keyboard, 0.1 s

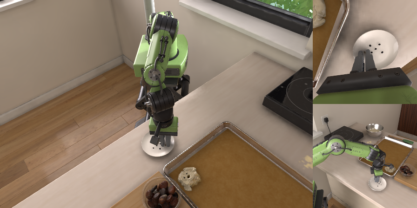R -33 745 512, 0 100 0, -99 0 13, 10. Camera 761, -7 72 69, 100 9 0

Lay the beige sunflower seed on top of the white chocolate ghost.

> x10
